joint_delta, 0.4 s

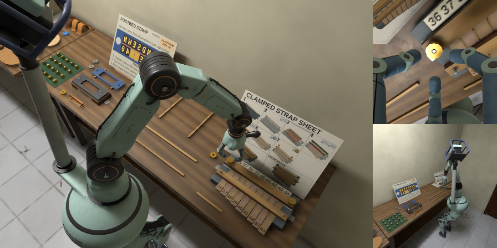R joints 35 23 108 7 41 120, 370 -274 937, 1 -1 -100, -94 -33 -1, 43, tips 0 -29 146, 26 15 146, -25 15 146. Torso joints 268. Base. Camera -241 -530 1954, 48 39 -79, 63 -77 0

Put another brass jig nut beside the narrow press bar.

R500494496498511502501t500499500i500500500m500500500
